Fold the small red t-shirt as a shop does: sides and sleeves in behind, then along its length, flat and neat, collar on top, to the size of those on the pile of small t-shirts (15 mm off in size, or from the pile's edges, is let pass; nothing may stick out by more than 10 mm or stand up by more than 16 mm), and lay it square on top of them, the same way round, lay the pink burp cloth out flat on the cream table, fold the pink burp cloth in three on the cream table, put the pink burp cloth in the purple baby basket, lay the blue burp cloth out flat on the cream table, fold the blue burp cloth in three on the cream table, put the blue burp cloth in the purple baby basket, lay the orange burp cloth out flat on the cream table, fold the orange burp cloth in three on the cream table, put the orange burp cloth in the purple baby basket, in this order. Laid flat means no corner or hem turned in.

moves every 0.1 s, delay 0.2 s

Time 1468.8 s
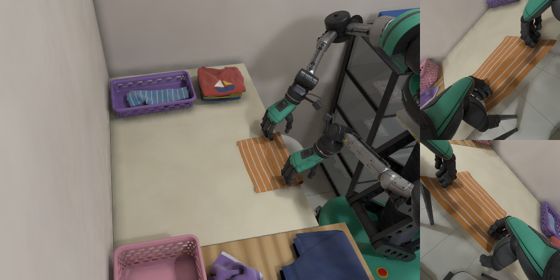C544 R564747514509600505410510458049t514515624i521579625m504579625r488579622l472581609e622687598 L575748466510599500599490498050t515486624i521421625m504421625r487421622l473418609e627681387

Rm501500500
R501501500
hold
Li500500501
hold
Ri500500501
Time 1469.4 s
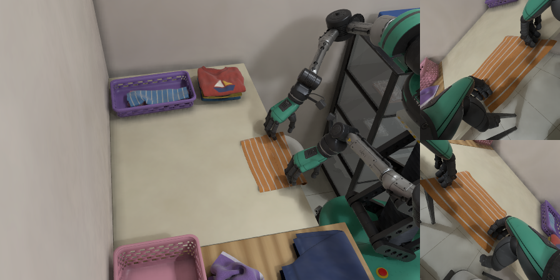C544 R567747514509599505410510458049t514515624i521579625m504579625r488579622l472581609e623686599 L577748466510599500599490498050t515486624i521421625m504421625r487421622l473418609e627682386

Rm500501500 Li500499500m500499501
hold
Rt501501500i500499500r500499500 Lt500499501i500501500m500500501r500501500l500501500
R500502501498500503500m500499501l500499500 L500502500500500503500t501497500i500502500m500501500r500505500l500505500
R501503501496500509500i500498500m500500501l500501500 L502504500500500509500t501492500i500504500m500502500r500506500l500506500
R502504502495500512500t500502500i500498500r500496500l500496500 L503504499500500513500t500498500i500501500r500503500l500503500e505504495
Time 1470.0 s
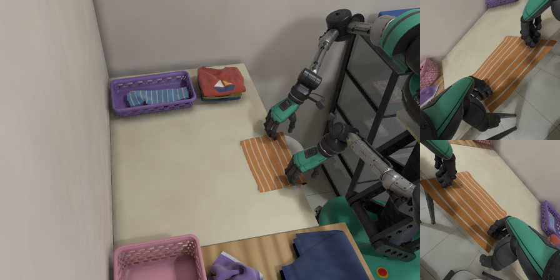C544 R567747514509600504410510458049t515515624i521579626m504579625r488579622l472581609e623686599 L577748466510600500600490498049t515485624i521422626m504421625r487421622l473419609e627682386

R503505502495500513500t500507499i500496499m500499499r500494500l500494500 L503504499501500514500t500496500i500503500m500502500r500504500l500504500
R502505501495500513500t500501500i500500499m500499500r500499500l500499500 L503504500501500514500r500502500l500502500
R502505501494500513500t500498500r500502500 L503505500501500513500t500499500i500501500m500501500r500499500l500499500
R502504501494500513500i500503500r500504500 L502505500500500513500t500504500i500498500m500499500r500495500l500495500
R502505501495500513500t500498500i500501500r500502500 L502505500500500513500t500502500i500499500m500501500r500497500l500497500
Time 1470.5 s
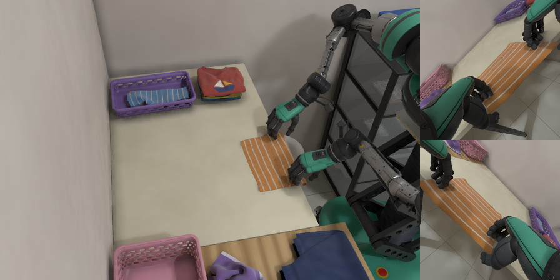C544 R567749514487599494410486459042t515519624i521576625m504577625r488575622l472578610e629683603 L577750466486599500599514498040t515479624i521425626m504424625r487428622l473426609e630685384

R502505501494500513500t500498500i500501500m500502500r500502500l500502500 L502505500501500514500t500504500i500497500m500497500r500496500l500496500e505510500
R502505501494500515500t500499500m500501500r500501500l500501500 L502505500501500515500t500501500i500499500m500499501r500499500l500499500e505510501
R501506500493499516500t500498500i500502500m500503500r500502500l500502500 L502505500501500516500t500503500i500498500m500496501r500497500l500498500e505512502
R501506500493499516500t500501500i500500501m500501500r500499500 L501505500501500516500t500501500i500501500m500499501r501500500l500501500
R501505500493499515500t500501500m500499500r500499500l500499500 L500505500501500514500t500500501
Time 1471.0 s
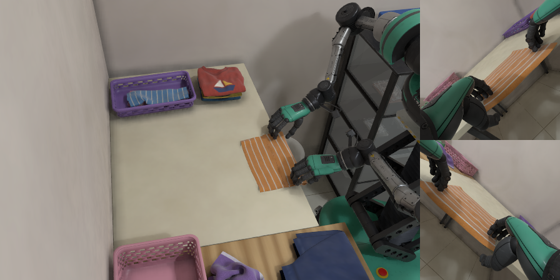C544 R567751515463592484417460462048t515515624i521578625m504578625r488579622l472581610e635683605 L577752466461592501592539498045t515483624i521423626m504422625r487423622l472420609e633690384

R500502499494500512500t500501500i500500501m500499500r500499500l500501500 L499502500500500512500t500499500r500501500
R499501498495500510500t500502500i500499500r500496500l500496500 L499501500500500511500t500498500i500501500m500501500r500505500l500504500
R498501499496500510500t500507499i500496499m500499500r500495500l500494500 L499501500500500511500t500493499i500504499m500503499r500506500l500506500
R499501499496500510500t500502500m500497500r500498500l501499500 L498501500501500511500t500497500i500503500m500504500r500502500l500502500
R499501500496500511500t500503500m500499500r500497500l501497500 L497501500501500512500t500496500i500503500m500502500r500503500l500503500e499507507
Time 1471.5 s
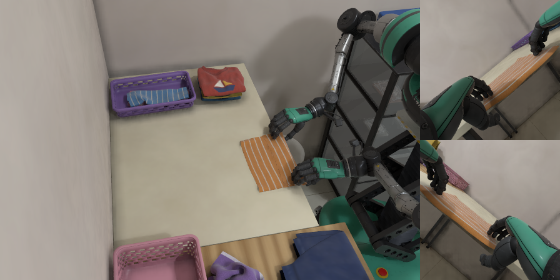C544 R566752514444578474429438467046t515517624i521578626m504578625r488576622l472579610e638688605 L577753466441581501581559498045t515483624i521424626m504422626r488425622l472423609e635696385

R498501499495500512500t501508499i500495500m500497500 L498501500500500513500t501491498i500505499m500503499r500501500l500501500
R498501499495500512500t500502500i500497500m500495500 L498501501500500513500t500501500i500501500m500501500r500502500
R498497499496500508500t500503500i500496500r500495500l500497500 L498499500501500509500t500496500i500503500m500503500r500504500l500504500
R498493499499500501500t499502501i500496500m500495500r500495500l500497500 L498495500t499501501i500501501r500503500l500503500
R499491499501500498500m500495500r500495500l500497500 L499492499t500497500i500504500m500505500r500505500l500505500
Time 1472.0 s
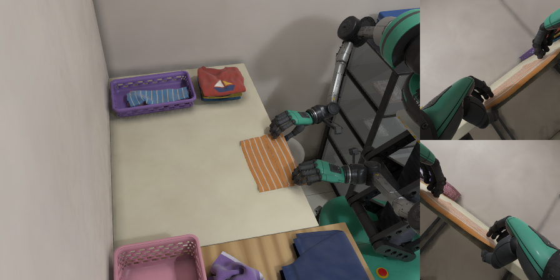C544 R565752513429563468443422474034t516524624i521572625m504573625r488572622l473575610e639694603 L575753466425566502566575498033t515476624i521429625m504426625r488429622l472427609e635701389

R500492500501500498500t500503500i500496500m500495500r500495500l500496500 L501492500t500497500i500505500m500505500r500505500l500505500
R500492500502500496500t500504500i500496500m500495500r500496500l500496500 L500492500499500496500t500496500i500505500m500505500r500505500
R499492500504500492500t500505500m500495500r500496500l500495500 L498492500499500491500i500505500m500505500l500503500e497489495
R499493499503500492500i500496500m500495500r500495500l500495500 L499493500500500492500t500497500i500505500m500505500r500505500l500505500e497490496
R501494500t500504500i500496500m500495500l500494500 L501494500500500496500t500496500i500505500m500505500
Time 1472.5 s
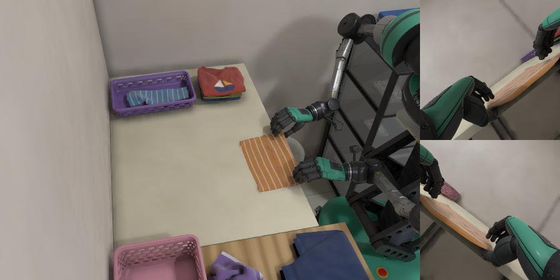C544 R564748513433567469439426472022t515528624i521565625m504566625r488564622l473569610e639692604 L574749466426567502567574498023t515472624i521435625m504433625r488436622l472434609e635700388

R502496500t500505500i500496500m500495500r500495500l500494500 L502496500i500505500m500505500r500505500l500505500
R501497501i500496500m500495500r500496500l500494500 L502496500t500496500i500505500m500505500r500504500l500504500
R501498500501500499500t500505500i500496500m500495500r500495500l500494499 L501498500500500499500t500496500i500505500m500505500r500505500l500505500
R501499500501500498500t500505500i500496500m500495500r500494500l500494499 L500499500500500498500t500496500i500505500m500505500r500505500l501505500
R500500500501500498500t500505500i500496500m500495500r500494500l500494500 L500500500500500498500t499496500i500506500m500505500r500506500l501505500
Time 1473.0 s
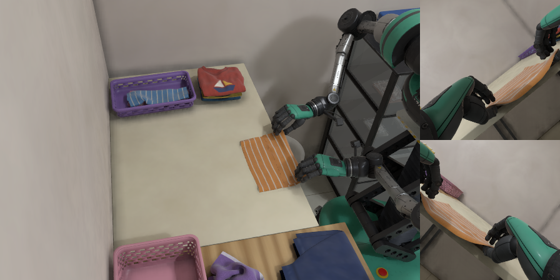C544 R565746513436571471435430470009t515535625i521560625m504558625r488557622l473560610e638688605 L575747466430572502572570498010t516467624i521443626m504441626r488443622l472441609e635697386

R500500500t500505500i500496500m500495500r500494500 Lt499496500i500506500m500505500r500506500l500505500
Rt500505500i500496500m500495500r500494500l500495500 Lt500496500i500506499m500506500r500506500l500505500
Rt500506500i500495500m500494500l500495500 Lt500495500i500506498m500506500l500505500
Rt500507499i500494500 Lt500493499m500506499
Rt500503499i500493499 Lt501491497i499506498m500503498
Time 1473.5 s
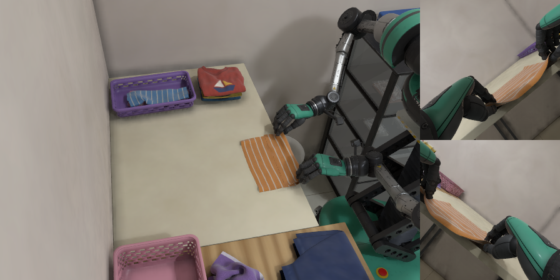C544 R565746513438573472433432470000t515539625i521555626m504552626r487548622l472552609e638687605 L575747466432573502573568498000t515464625i521449626m504448626r488452622l472449609e635696386

Rt500506498m500496498 Lt502482494i498511496m500505497
Rt500516495i499492497m500494497 Lt503474489i498516493m500507496
Rt501526491i499488495m501492496 Lt503473489
Rt502530488i499486494m501491495 Li499516493
hold
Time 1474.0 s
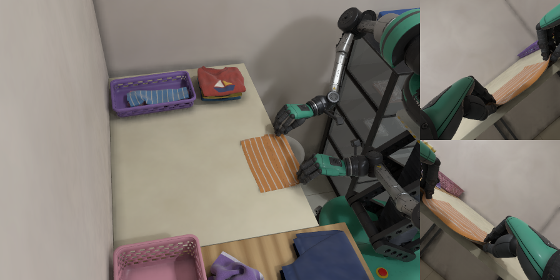C544 R565746513438573472433432470000t516539626i521553626m503549627r488547622l472549609e638687605 L575747466432573502573568498000t514463625i520450626m503451625r488453622l472451609e635696386

hold
hold
R499499500500500499500 L500499500500500499500
R497496499501500496500 L498496499500500496500
R495493499503500493500 L497492499500500493500
R495492498504499491500 L496491500500500491500
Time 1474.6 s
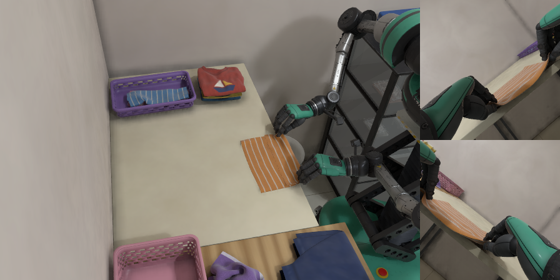C544 R565746513438574472433432470000t517541626i523554627m503547626r488547622l472549609e638687605 L575747466432574502574568498000t516462625i523450626m503453625r488453622l472451609e635696386

R495491498503499491500 L495490499500500490500
R494491498503500490500 L495490499501501489500
R493491498504500490500 L495491499501501489500e496484495
R492491498504500489500 L494491499500501489500
R492492498504500488500 L492490498500500488500
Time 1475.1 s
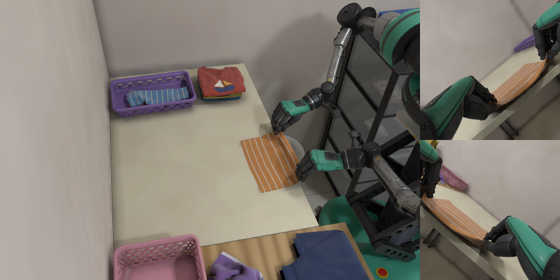C544 R563743513451583476424445465000t517541626i523554627m503547626r488547622l472549609e636683606 L573743466445584502584555498000t516462625i523450626m503453625r488453622l472451609e634691383

R491491498503499487500 L491490497501500487500
R490490498503499486500 L490490498502501486500
R490491497503500484500 L488491497502501485500
R489492497504500483500 L487491497502501484500
R488493496504499483500e480502489 L487492497502501483500e494481501
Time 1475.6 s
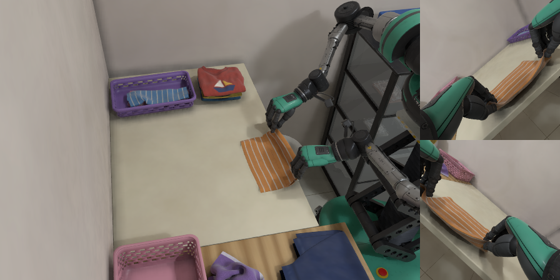C544 R558739512470594482415465461000t517542625i524554627m503547626r488547622l472549609e632681605 L570739465466594505594534498000t516462625i523450626m503453625r488453622l472451609e632683381

R487494496503499483500 L486494497503500483500e492482504
R486495496503500483500 L485495496503500483500
R486497496503500483500 L484496496502500483500
R484497495503500483500 L483496496502500484500
R484499495503500484500 L484499497503500484500
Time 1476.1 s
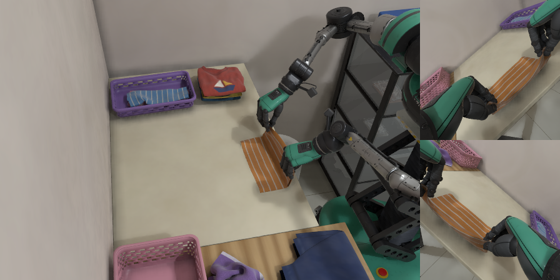C544 R552736510500599489409495459000t517542625i524554627m503547626r488547622l472549609e621684598 L564736463496599509600505498000t515462625i523450626m503453625r488453622l472451609e629675382

R485500495503500485500 L484501497503499485500
R485502496503501486500 L484502496503499485500
R486504497503501486500 L485504496502499486500
R486505497503501486500 L485505497502499487500
R487506496503501488500 L486506497502499488500
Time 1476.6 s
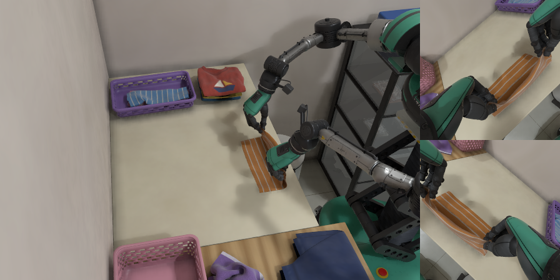C544 R545735508528596496412524460000t517542625i524554627m503547626r488547622l472549609e608688586 L556735461524596515597476498000t515462625i523450626m503453625r488453622l472451609e624673389

R488508496503501489500 L488507497501500489500
R490509497503501490500 L490508497501499490500
R491509498502500491500 L490508497501499490500
R492508498502500492500 L491508498501499491500
R494508498503500492500 L493508499500500493500
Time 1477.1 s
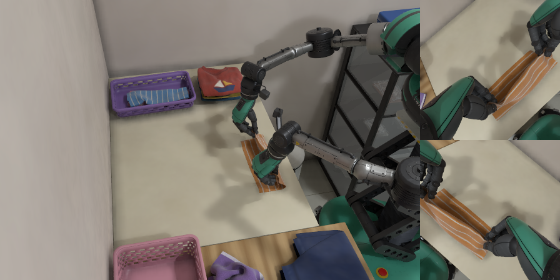C544 R539739506549587501419546463000t517542625i524554627m503547626r488547622l472549609e599689572 L550739460545587518589455498000t515462625i523450626m503453625r488453622l472451609e618676399

R495507498503500494500 L494508499499500494500
R496507498502500495500 L495507499499500494500
R496507499502500495500 L496507499500500495500
R497507499502500495500 L496507500500500495500
R498507499502500496500 L496507499499499495500
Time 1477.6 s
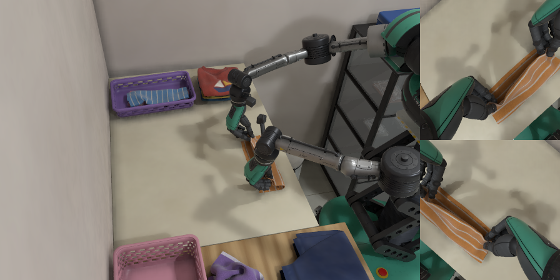C544 R536743506560580505426558465000t517542625i524554627m503547626r488547622l472549609e594689561 L546743459557580519582442498000t515462625i523450626m503452625r488453622l472451609e614678410

R498507499502500496500 L498506500499500496500
L499503500500500498500
L500501500
hold
hold
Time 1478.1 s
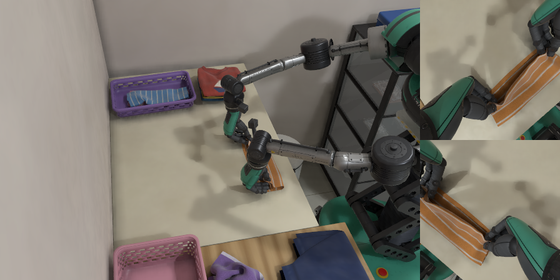C544 R534746505566575507431564468000t517542625i524555627m503547626r488547622l472549609e592688553 L545746459563575519577436498000t515462625i523450626m503452625r488453622l472451609e612680419

hold
hold
R499500500 L499499500
L498499500
R499499499 L498499500
R499499499
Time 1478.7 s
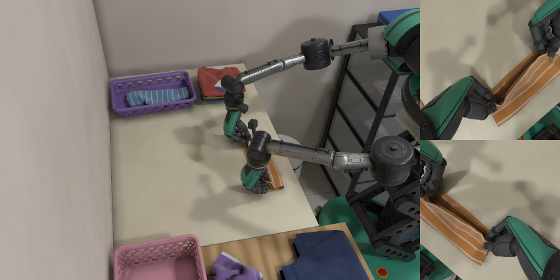C544 R534746505566575507430564468000t517542625i524555627m503547626r488547622l472549609e592688553 L545746459563575519577436499000t515462625i523450626m503452625r488453622l472451609e612680419

R498499500500500501500t501525489m501493496 L499499500i496515493
R498499500499500506500t500518492i497488495m501497497r500503500l500503500 L499499500500501505500t502481492i497510495m501502498r500498500l500497500
R499499500497500511500t499508497i497493497m501501499r500504500l500504500 L499499500499501511500t501490497i498504498m501498500r500496500l500496500e505496469
R499499500496499514500t498495499i498502498m500510500r501505498l499512501e510503530 L499499499499501515500t501503500i500493500m501490501r500489500l499490501
R499499500495499515500t498499499i498497498m501505500r500504500l500504500 L500499500499501516500t500500499i499497500m501494501r500494500l500495500
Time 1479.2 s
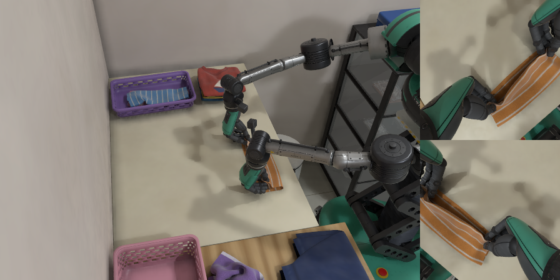C544 R533746505563577507428562467000t517543625i524555627m503547625r488547622l472549609e592689554 L544746459561577519578438498000t514461625i521449626m503452625r488453622l472451609e612679419

R499499500495499516500t499493499i498502498m501509500r500508500l500507500 L499499501499501517500t500507500i499491499m501490500r500493499l500494500
R499500500495500516500i499501500m501504501r499505501l501501499 L499500501499500516500t500503500i499497500m500497500r500498500
R498499499495500515500t500489500i499508500m500508501r500509500l500506499 L499500501500500515500t500507501i500494500m500494500r500493500l500492500
R498500499496500514500t500496500i500504500m500503500r500504500l500504500 L499500501499501515500t500503500i500498500m499498500r500496500l500495500
R498500499496499513500t500493500i500508500m500507499r500508500l500508500 L498500500499501513500t500508500i500493500m500493500r500491500l501493500
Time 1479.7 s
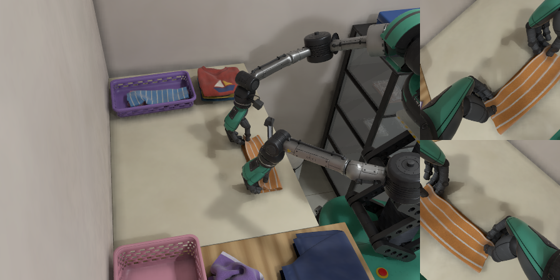C544 R532746504540592500415537461005t515537624i521557625m504558625r488556621l472559610e599691569 L542746459537592516593463498009t515465624i521441625m505441625r488443621l472441610e616677402

R498500499496499511500t500491500i501511500m500510499r500510500l500510500 L498500501500500511500t500511500i500489500m500489500r500490500l500488500
R499500499498500506500t500488500i501512500m500513500r500513500l500513500 L499500500500500507500t500512500i500488500m500488500r500490500l500488500
R499499499 Lr500492500
R499496500 L499496499
R499493500500500500500 L499493500
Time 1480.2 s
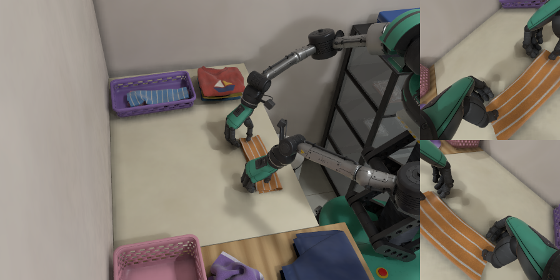C544 R530747503520598494410516458031t515524624i521570625m504570625r488570621l472572609e604693577 L541747459516598514599484498033t515477625i521429625m504429625r488430622l472427610e620678396

R500489500 L499488500
R500485500 L500485500
R499483500 L499484499e499489499
R499485499 L499485500
R499491500 L499490500
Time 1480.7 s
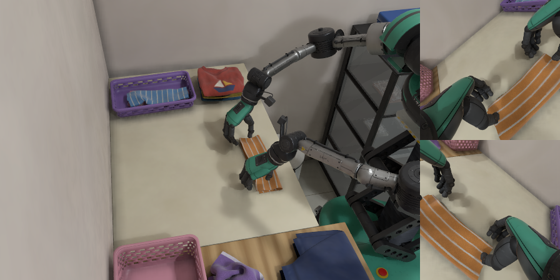C544 R530742503520598493410516459040t515519624i521574625m504575625r488575621l472577609e603691577 L540742459516598514599484498040t515481624i521426625m504426625r488425622l472424610e620676395

R500497500 L500496500
R500499500
hold
hold
hold
hold
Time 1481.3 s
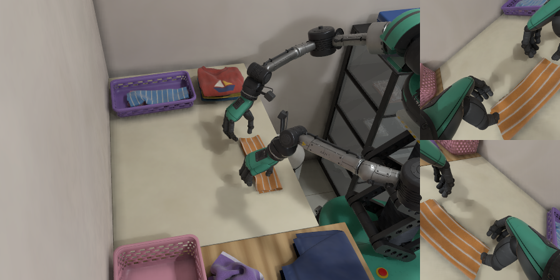C544 R529738503520598494410516459040t515519624i521574625m504575625r488575621l472577609e602690577 L540738459516598514599484498040t515481624i521426625m504426625r488425622l472424610e620673395

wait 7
R503498501500496501500i500501500r500501500 L504499503499499500500t500501500i500499500m500499500r500499500l500499500
R506497503501492501500t500499500m500501500l500501500 L508499505499497500500t500502500i500498500m500498500r500498500l500498500
R507497504501490501500r500501500 L511499506498497500500
R507497504501489501500t500498500i500502500m500501500r500501500l500502500 L511499506498497499500t500502500i500498500m500498500r500498500l500498500
R507497503501488501500r500501500 L510499507498496499500
R507497502501488501500m500501500r500502500 L510499507499496499500t501502500i500498500m500498500r500498500l500497500
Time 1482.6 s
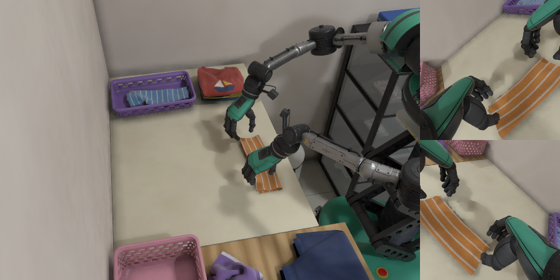C544 R531738504519598497414515451041t515519624i521575625m504575625r488575621l472577609e603689578 L542738460515598513599484501043t514482624i521424625m504424625r488424622l472422610e620673395

R507497503502488501500 L510499507498496499500
R507497503502487501500t501498500i500501500m500502500r500502500l500502500 L510499507498496499500t500502500i500498500m500498500r500498500
R507497502501486501500 L511499507498496499500t500502500i500498500r500498500l500498500
R507498502501485501500i500502500m500502500r500502500 L511500506498496499500t500503500i500498500m500498500r500498500
R507499502502485501500r500501500e499496502 L510500506498496499500i500498500m500498500r500498500l500498500
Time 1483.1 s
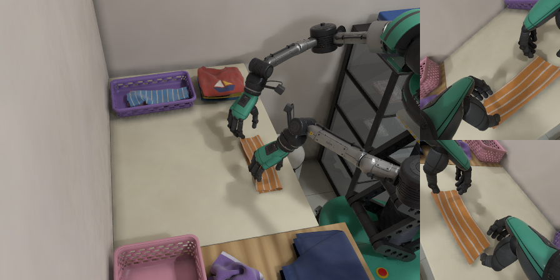C544 R535736506517598504427515433045t515517624i521577625m504577625r487578621l472579609e604689580 L548738464516598511598483509048t515484624i521422625m504421626r488421622l472419610e619672396

R507499501502485501500t500498501i500502501m500502500r500502500l501502500e499495501 L509500506497495499500t500502500i500498500r500498500
R506498501502484501500m500501500r500501500 L508499506497495499500t500503500i500498500m500498500r500497500l500498500
R505498501502484501500t500498500i500502500m500502500r500502500l500502500 L507499505498495499500i500498500m500498500
R505499501501484501500m500501500l500501500 L507501504498495499500t500503500i500497500m500497500r500497500l500497500
R504499500501484501500t500498500m500502500r500502500l500501500 L505500503497495499500
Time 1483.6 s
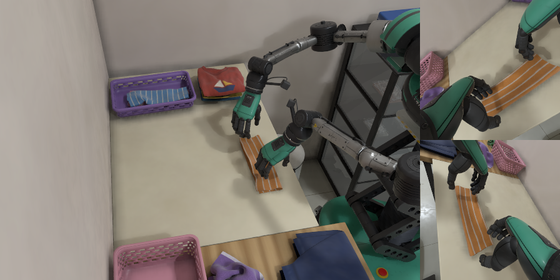C544 R538736507513599511448516416050t515514625i521579626m504579625r487580621l473582609e604687581 L553737467517598508597482518054t515487624i521419625m504419626r488418622l472416610e618671398

R503500500502484501500m500501500l500501500 L503499502497495499500t500502500i500497500m500497500r500498500l501498500
R502500499502485502500i499501500m500501500l500501500 L502500502498496499500
R502500499501486501500 L501502501499497499500i500499500m500499500r500499500
R502500499501487501500i500501500 L500504500t500501500
R501503499501487500500 L500508500e499500502
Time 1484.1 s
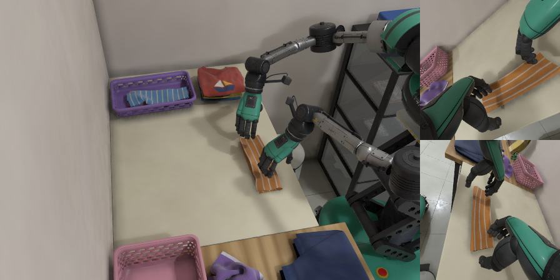C544 R539736508506598517474518405054t515512625i521581625m504581625r487582621l472584609e603687579 L555738469518598506594481527061t515491624i521415625m504415625r488415621l473412610e616671401

R500507498501488500500 L501511500
R500511497501489500500 L500512500
R500513497501490500500 L500513500
R501515499501493500500 L500511500
R501515500 L500508500
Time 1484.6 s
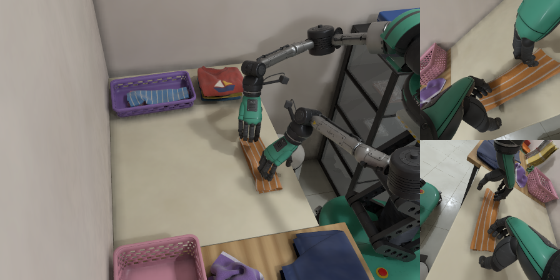C544 R539738507501598520497520402055t515512625i521582625m504581625r487582621l472584609e601688575 L555742469519598506594481528062t515491624i521415625m504415625r488414621l473413610e616672402

R501512501500499500500 L501505500
R500509500 L501504500
R500506500 L500503500
R500504500 L500502500
R500502500
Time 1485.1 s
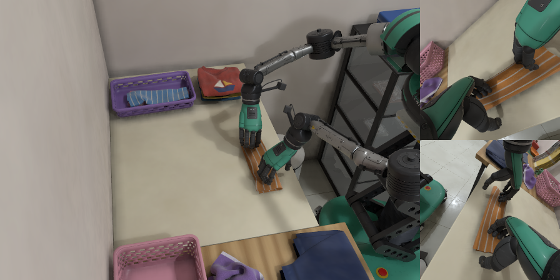C544 R540745507499598521503521402055t515512625i521582625m504581625r487582621l472584609e601691573 L555747469518598506594481528062t515491624i521415625m504415625r488414621l473413610e616674403

hold
hold
R501501500500503500500m500501500 L498501499500502500500
R502500500500505500500 L495501498500504500500
R503500501501506500500 L493501497500505500500m501499500
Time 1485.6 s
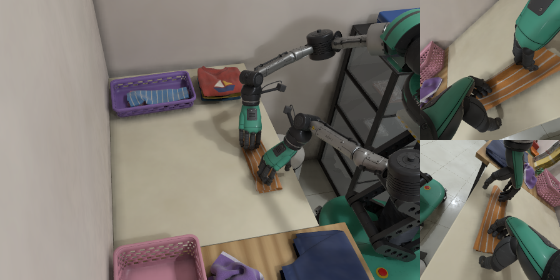C544 R540746507499598521503521402054t515512625i521581625m504581625r487582621l472584609e601691573 L555747469518598505594481528061t515491624i521415625m504415625r488414621l473413610e616675403

R503501500501506500500 L493501497500506500500
R504501500500506500500 L493501497500506500500
R504500500500506500500 L493501497500506500500m500498500
R504500501500507500500i499501501 L493501498500506500500i500498500
R504501500500507500500e503496507 L493500498500506500500
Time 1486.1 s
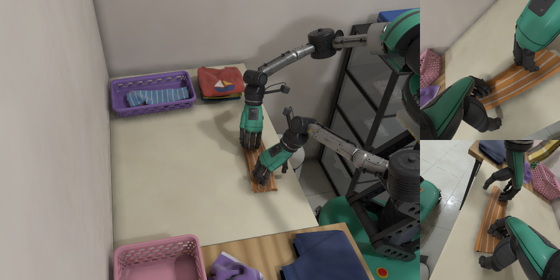C544 R541746507501598521492521402055t515512625i521581625m504582625r487582621l472584609e602691576 L552747467518598503597482518061t515491624i521416625m505416625r488414621l473413610e616675402

R505501500500508500500 L493500499500506500500
R506501500501508500500 L493501499500506500500
R507501500501508499500i501501500 L493501500500507500500i500498500
R507501501500508499500i501501499 L493500500500507500500m499499501
R507501501500509500500 L493501500500508500500
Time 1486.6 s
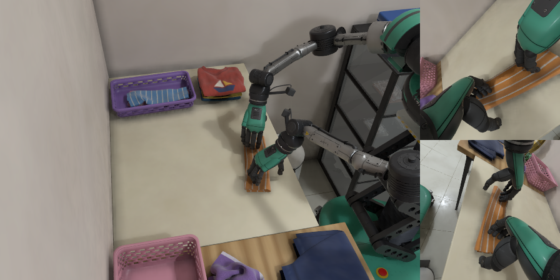C544 R544746507504598520478521405055t515512625i520582626m504582625r487582621l472584609e604690579 L548747466518598501598482507062t515492624i521415625m504415625r488414621l473413610e616675403

R508501500501509500500 L494501500500508500500
R508500500501509500500 L494501501501508500500e499498502
R508500501501509500500i501500500 L493501502501508500500m500498500
R509501501500509500500 L494501503500508500500
R509501500500510500500 L494501504500508500500i500499500
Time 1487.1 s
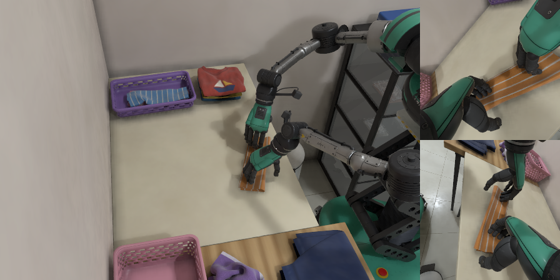C544 R548746507508598519463521409055t515512625i521582625m504582625r487582621l472584609e607690583 L545747467518598499598482493062t515492624i521414625m503415626r488414621l473413610e616675403

R509500500500510500500 L495501504500509500500m501498500
R509500500501510500500i501500501 L495501505500509500500
R510501500501509500500 L496501506500508500500
R510501500500509500500 L496501506500508500500
R510501501500509499500 L497501506500508500500
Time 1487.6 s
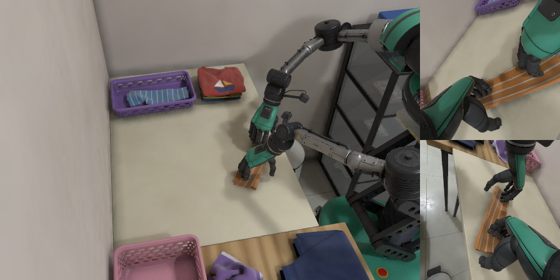C544 R553746507511598518447521418055t515512625i522582625m504582625r487582621l472584609e610689587 L542747469517599496596483478062t515492624i521414625m504414625r488414621l473413610e615675405

R510501501500509499500i500499500 L497501507500508500500i500499500m500500501
R510501500501509500500 L498501507500508500500i500499500
R509501500501509500500i499499500 L498501508501508500500i501500500
R509501500500508500500 L498501508501507500500i500501500
R509501500500508500500 L499501507500507500500m500499500
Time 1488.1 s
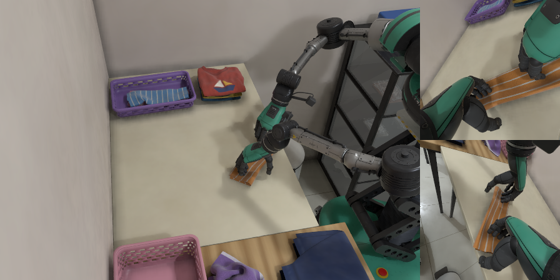C544 R559746507513598515434520428055t515512625i522582626m504582625r487582621l472584609e613689590 L540747472515599494592483464062t515492624i521414625m504415626r488414621l473413610e614676408

R509501501501507499500 L499501507500507500500
R508501501501507499500i500500499 L499501508500506500500i500499500
R508501500500507500500 L500501508500506500500
R508501500500506500500 L500500507500506500500
R507500500501506500500 L501500507500506500500
